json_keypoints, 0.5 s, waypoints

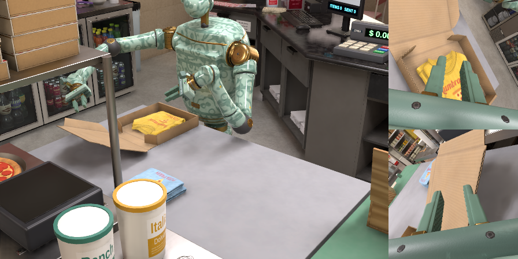R 710 -159 1000, 48 85 -21, 70 -52 -49, 29. L 458 136 1058, 45 -72 -52, -60 -68 42, 22. Base. Camera 1730 1556 1810, -64 -64 -43, -70 71 -1
{"right": {"points": [652.4, -261.5, 1025.9, 692.3, -146.4, 1012.5, 727.1, -171.9, 988.2]}, "left": {"points": [403.9, 222.7, 1120.9, 445.4, 121.7, 1066.9, 470.5, 150.0, 1049.3]}, "base": [0.0, 0.0, 0.000]}

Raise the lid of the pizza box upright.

{"right": {"points": [658.3, -255.8, 1020.2, 710.5, -146.3, 1003.1, 739.3, -175.5, 975.4]}, "left": {"points": [461.9, 282.0, 1097.0, 490.3, 165.9, 1071.6, 527.8, 187.3, 1056.7]}, "base": [0.0, -0.2, 0.000]}
